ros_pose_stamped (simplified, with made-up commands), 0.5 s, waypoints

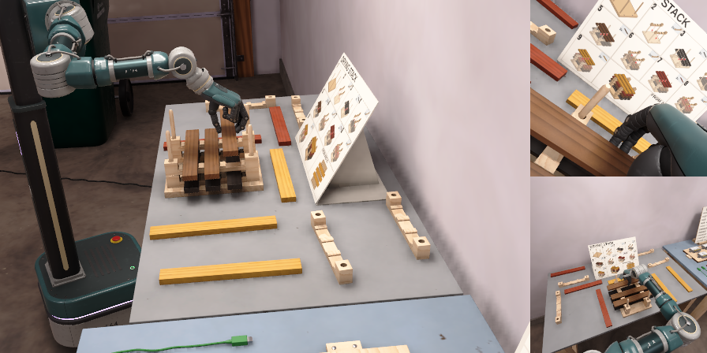R 344 -624 137, 1 1 -100, 93 -36 0, 32, tips 15 22 124, 23 69 126, 6 69 125, -10 43 56, -22 42 51. Base. Camera -264 -2096 796, 39 80 -46, 89 -45 -5
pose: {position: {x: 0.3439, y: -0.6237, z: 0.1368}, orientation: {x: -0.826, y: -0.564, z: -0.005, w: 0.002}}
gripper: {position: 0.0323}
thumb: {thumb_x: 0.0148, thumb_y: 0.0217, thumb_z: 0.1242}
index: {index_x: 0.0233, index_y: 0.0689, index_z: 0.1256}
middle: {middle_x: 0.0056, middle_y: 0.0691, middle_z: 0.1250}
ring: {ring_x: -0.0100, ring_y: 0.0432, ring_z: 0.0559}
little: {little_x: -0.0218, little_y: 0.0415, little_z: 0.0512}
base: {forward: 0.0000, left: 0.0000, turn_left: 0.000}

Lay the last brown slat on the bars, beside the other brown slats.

pose: {position: {x: 0.3435, y: -0.6366, z: 0.1101}, orientation: {x: -0.830, y: -0.557, z: -0.006, w: -0.002}}
gripper: {position: 0.0172}
thumb: {thumb_x: 0.0176, thumb_y: 0.0466, thumb_z: 0.1173}
index: {index_x: 0.0223, index_y: 0.0549, index_z: 0.1216}
middle: {middle_x: 0.0053, middle_y: 0.0574, middle_z: 0.1203}
ring: {ring_x: -0.0101, ring_y: 0.0434, ring_z: 0.0558}
little: {little_x: -0.0213, little_y: 0.0415, little_z: 0.0512}
base: {forward: 0.0000, left: -0.0001, turn_left: 0.000}
